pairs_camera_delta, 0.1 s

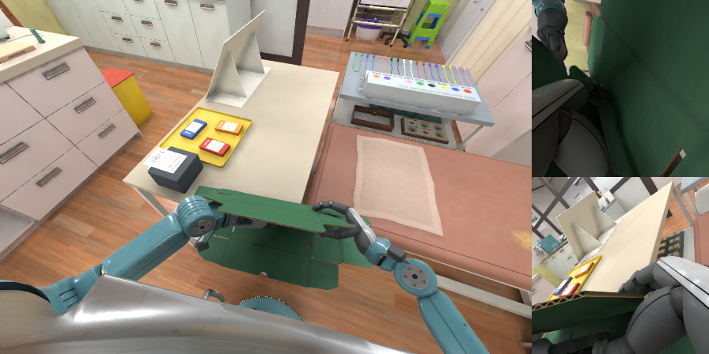R 134 107 510, -96 -5 29, 24 -69 68, 52, tips 15 14 124, 21 79 125, 5 82 126. L -23 113 602, 13 0 99, -98 -12 13, 96, tips 14 37 105, 22 -130 106, 4 -130 108. Base. Head 12 54. Camera 553, 0 -59 -81

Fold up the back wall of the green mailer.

R: position x=+1 y=-2 z=+5 rotation rx=+0.2 ry=+0.5 rz=-0.6 grip=-3 thumb thumb_x=+0 thumb_y=+0 thumb_z=+0 index index_x=+0 index_y=+1 index_z=+0 middle middle_x=-1 middle_y=-6 middle_z=-1 | L: position x=-3 y=+8 z=+8 rotation rx=-0.5 ry=-0.9 rz=+0.1 thumb thumb_x=+10 thumb_y=-3 thumb_z=+1 index index_x=+5 index_y=+12 index_z=+7 middle middle_x=+0 middle_y=+0 middle_z=+0 | base forward=+0 left=+0 turn_left=+0.0
